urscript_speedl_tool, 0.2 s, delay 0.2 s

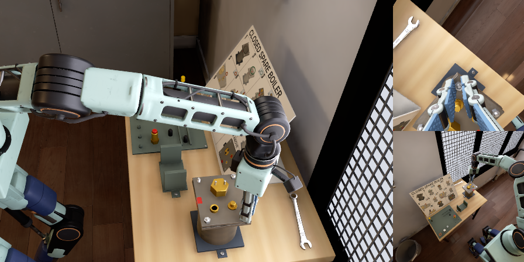R 154 794 552, 1 100 0, -44 0 -90, 12. Base. Camera 1735, 3 70 71, 100 -5 0

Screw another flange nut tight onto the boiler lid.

speedl(in_tool([-0.003, 0.006, 0.000, 0.00, 0.00, 2.02]), a=5)
rq_move(255)
set_base([0.000, 0.000, 0.00])
